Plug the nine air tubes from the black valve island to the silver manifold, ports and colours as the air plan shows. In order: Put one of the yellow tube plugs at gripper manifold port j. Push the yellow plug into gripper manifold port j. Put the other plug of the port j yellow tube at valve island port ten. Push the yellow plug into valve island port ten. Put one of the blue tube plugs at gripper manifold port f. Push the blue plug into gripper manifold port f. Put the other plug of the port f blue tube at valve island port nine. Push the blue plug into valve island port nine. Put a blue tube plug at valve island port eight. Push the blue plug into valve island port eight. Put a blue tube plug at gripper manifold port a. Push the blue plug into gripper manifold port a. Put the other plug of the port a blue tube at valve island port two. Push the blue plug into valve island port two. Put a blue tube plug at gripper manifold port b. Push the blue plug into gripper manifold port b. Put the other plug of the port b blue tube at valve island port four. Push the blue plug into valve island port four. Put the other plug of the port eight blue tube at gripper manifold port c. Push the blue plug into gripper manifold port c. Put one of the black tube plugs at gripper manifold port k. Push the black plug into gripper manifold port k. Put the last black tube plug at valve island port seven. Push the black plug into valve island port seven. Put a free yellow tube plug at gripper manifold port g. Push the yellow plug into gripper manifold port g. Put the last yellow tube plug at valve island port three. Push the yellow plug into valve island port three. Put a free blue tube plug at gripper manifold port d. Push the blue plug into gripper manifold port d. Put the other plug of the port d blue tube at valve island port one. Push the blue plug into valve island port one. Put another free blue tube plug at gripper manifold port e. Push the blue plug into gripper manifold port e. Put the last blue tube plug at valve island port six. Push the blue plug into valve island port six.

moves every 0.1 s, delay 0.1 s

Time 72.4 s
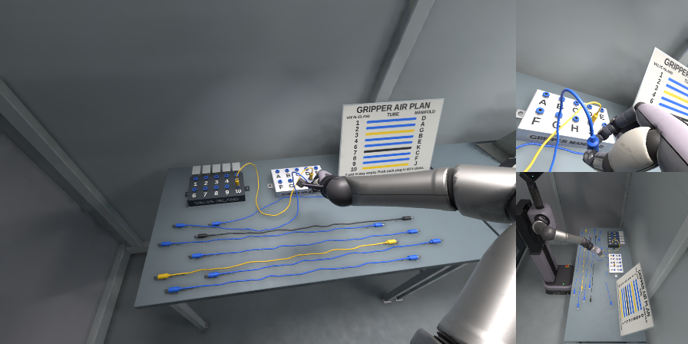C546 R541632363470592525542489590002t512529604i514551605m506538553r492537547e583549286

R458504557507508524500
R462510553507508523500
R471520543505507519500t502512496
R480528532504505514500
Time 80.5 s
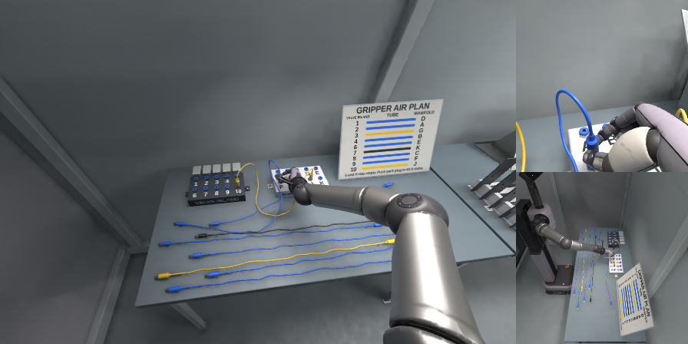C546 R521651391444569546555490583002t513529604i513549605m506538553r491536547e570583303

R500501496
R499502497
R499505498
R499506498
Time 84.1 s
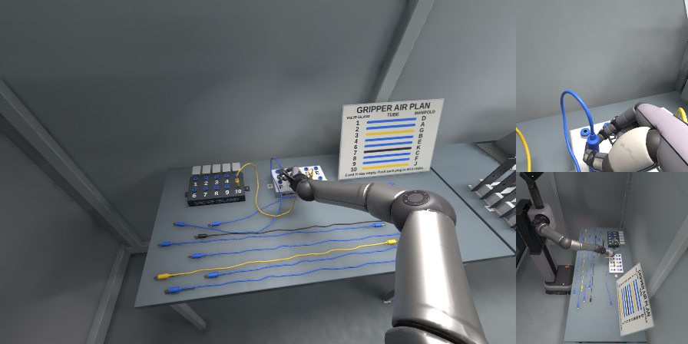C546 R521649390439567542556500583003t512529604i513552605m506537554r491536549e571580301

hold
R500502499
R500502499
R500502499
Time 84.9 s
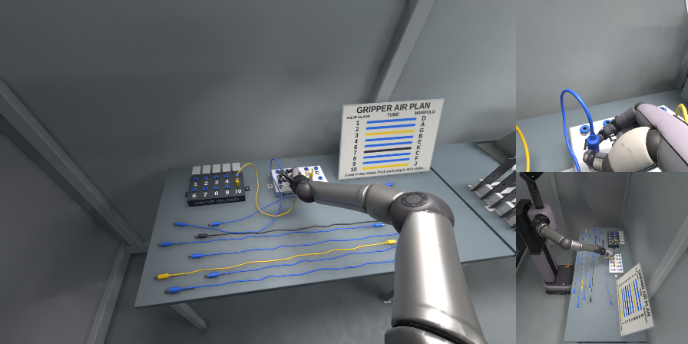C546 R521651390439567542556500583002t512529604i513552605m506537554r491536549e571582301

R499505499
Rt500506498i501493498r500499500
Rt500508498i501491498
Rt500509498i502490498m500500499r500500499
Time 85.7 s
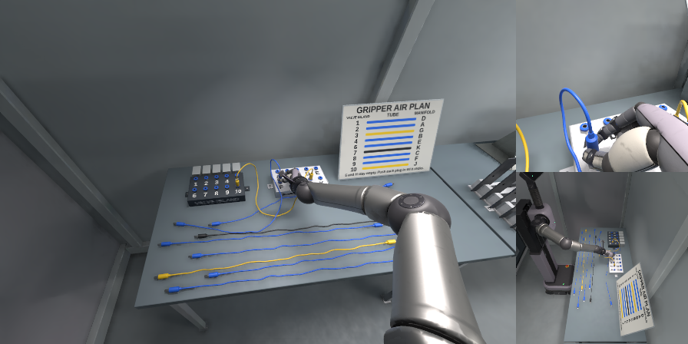C546 R521652391439567542556499583002t514530604i513551606m506537554r491536547e570583302

R500502499t501521491i504479490
R500502499i503478490
R500503499t501521491m500500499
R500505499
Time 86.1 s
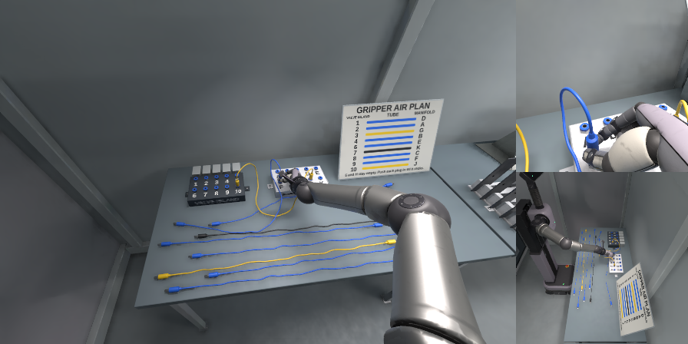C546 R521652391439567542556499583001t514530604i513550605m506537553r491536547e570583302

R500507499
R500506499
hold
hold
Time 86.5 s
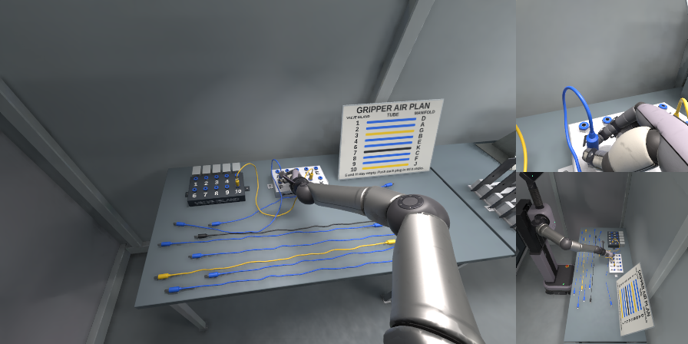C546 R522653391439567542556499583001t514530604i513550605m506537553r491536547e570583302

hold
R499502499t500517493i503482493
R498500499499500499500t500507498i501493498
R498497499496500494500t500499500i500501500
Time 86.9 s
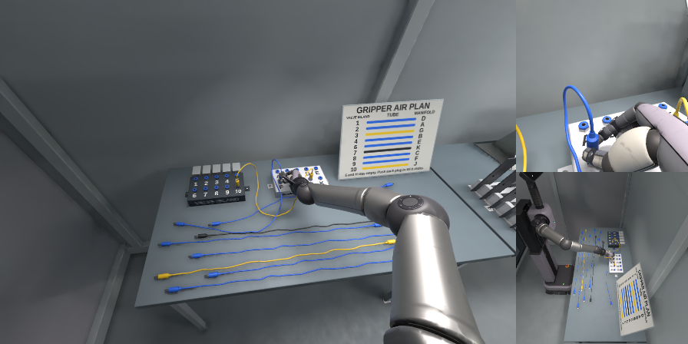C546 R522653391439567542556499583001t514530604i513550605m506537553r491536547e570584302

R497494500492500489500t500498500i500502500
R496490501489500484500t500497500i500503500
R496487502487500482500t500497500e464456514
R498485502487500481500e460457512
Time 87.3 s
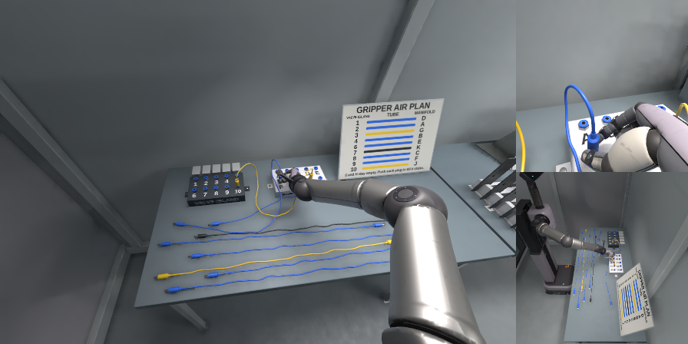C546 R521653390444574538556500583005t514528604i513553606m506537553r491536547e566577304

R499485502487500480500t500498500m500500501r500500501e456463511
R499485502487500480500t499498500m500499505r500499504
R498486502487501481500m500498506
R497489501490501486500m499499503r500499504
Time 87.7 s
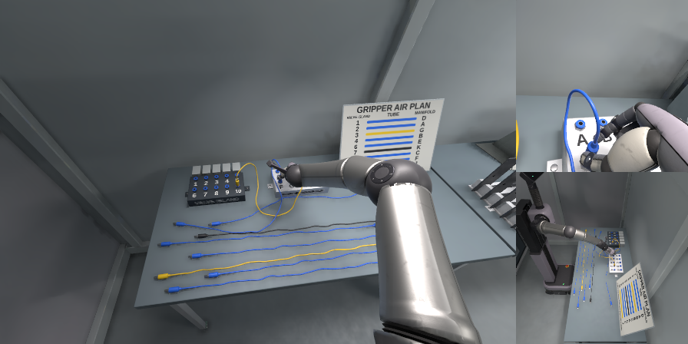C546 R521649391460588526555500583008t514525604i513555606m506537554r491536548e554565307

Rt499499500m499500505r500499504
Rm499501503r500499504
Rm500501504r500499504
Rm500500502
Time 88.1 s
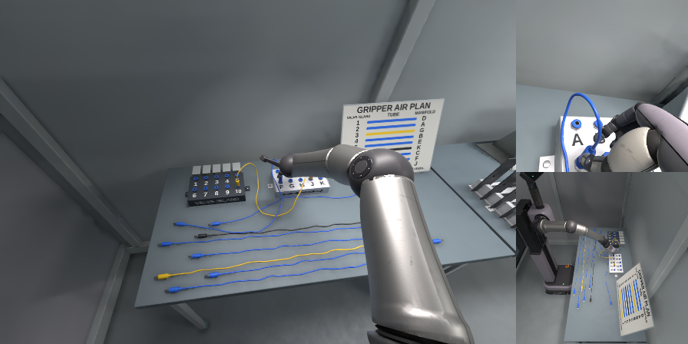C546 R521647391472594519556500583009t513524604i513555606m505536560r491534554e547562308

Rm500500502
Rt499503500i500495500
Rt499504500i500494500
R499499499t500504500
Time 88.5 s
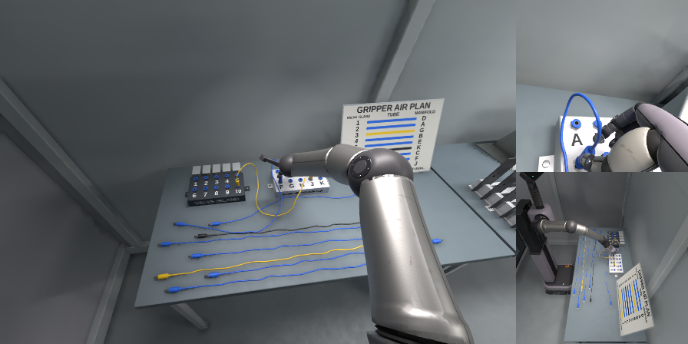C546 R521647391472594519556500583005t512526604i513551606m505536562r491534556e547562308

Rt500504500i500496500
Rt500504500
Rt501503499i501495498m500500499r500500499
Rt500502500i500499499m500501500r501500500
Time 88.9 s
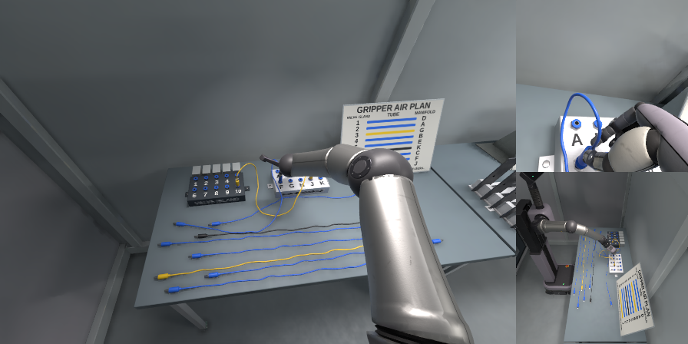C546 R521647391472594519556500583000t512530604i513548606m505536562r491534556e547562308

Rm500501500
R499500499t500503499i500497499
R499501499t501507498i502492498m500500498r500500498
R499504499t501512496i502487496m500500497
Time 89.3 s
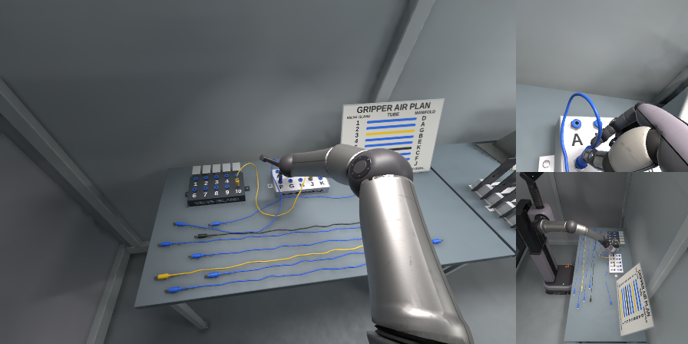C546 R521647391472594519556500583000t513530604i514547605m505537562r492534556e547562308

R499509499r500500497
R498515499m500500497
R498518499t501509497i502491496r500500498
R499519499t500507498i501493497m500500497r500500498
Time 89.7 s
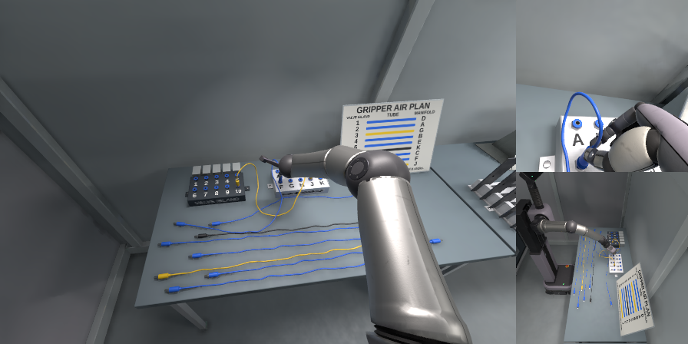C546 R521648392472594520556500583000t513531604i514545605m505537558r492534552e546564309

R499518499t500505498i501495498r500500498
Rt500506498i501494498m500500498r500500498
R499510499m500500498r500501498
R499506499m500500499
R499505499r499501500
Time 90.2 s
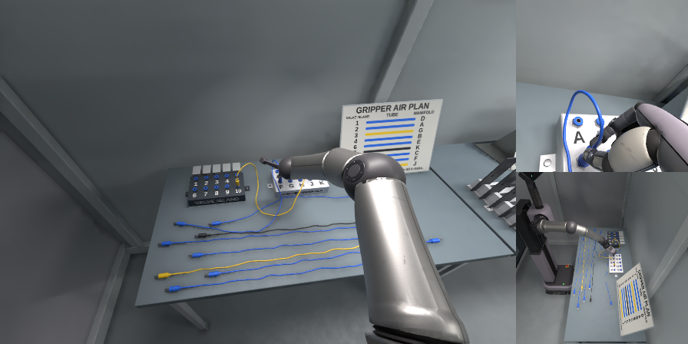C546 R521650392472594520556499583000t514530604i514545605m505537556r492534550e546565310

Rm500500501
Rr500500501
hold
Rt500509498i501492498
Rt500510497i501491497m500500499r500500499
Rr500501499
R498503500t500506498i500495498m500499500r500500501
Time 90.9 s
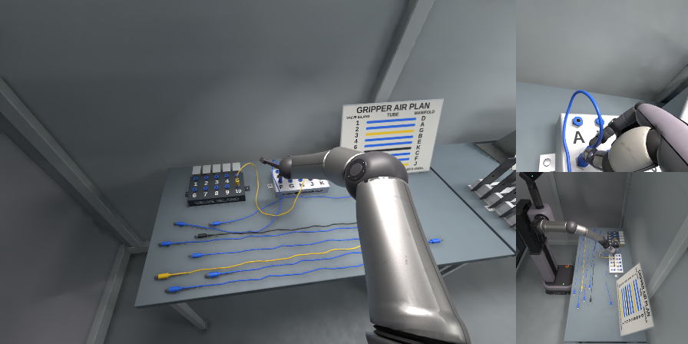C546 R521649392472594520556500583000t514531604i514545605m505537556r492535550e546564309

R499499499t499498500i499504500m500499504r500499504
R500490498t499493500i498510500m500498504r500498506
R502478497500499500500t499492500i499511500m500500503r500499504
R505462495501498501500i499509500m500500502r500500503
R505450491502496503500t500497500i500504500m500500502
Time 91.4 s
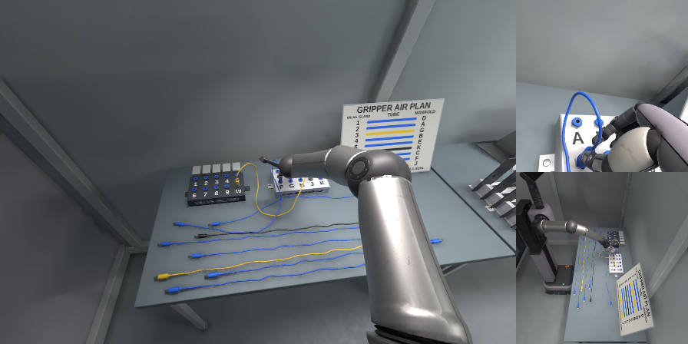C546 R522647391472594519556500583006t513525604i513552605m505536559r492533554e547562308

R495449483502494506500i500501500m500500502
R480456475503492507500m500500502
R462470468503492508500i500499500
R449482463503492507500
